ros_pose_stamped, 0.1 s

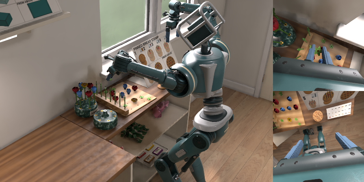R 331 -160 390, 0 0 -100, 0 -100 0, 110. L 574 186 162, 50 5 -86, 13 -99 1, 23. Base. Camera -733 1637 1229, 52 -69 -51, -80 -61 1
right_pose: {position: {x: 0.3312, y: -0.1598, z: 0.3903}, orientation: {x: -1.000, y: 0.000, z: 0.001, w: 0.001}}
right_gripper: {position: 0.1100}
left_pose: {position: {x: 0.5738, y: 0.1862, z: 0.1624}, orientation: {x: -0.963, y: -0.063, z: -0.260, w: 0.010}}
left_gripper: {position: 0.0234}
base: {forward: 0.0000, left: 0.0000, turn_left: 0.000}

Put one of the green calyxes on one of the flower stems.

right_pose: {position: {x: 0.3313, y: -0.1594, z: 0.3905}, orientation: {x: -1.000, y: 0.000, z: 0.000, w: 0.000}}
left_pose: {position: {x: 0.5593, y: 0.2314, z: 0.1794}, orientation: {x: -0.963, y: -0.075, z: -0.258, w: 0.017}}
left_gripper: {position: 0.0004}
base: {forward: -0.0001, left: 0.0001, turn_left: 0.000}
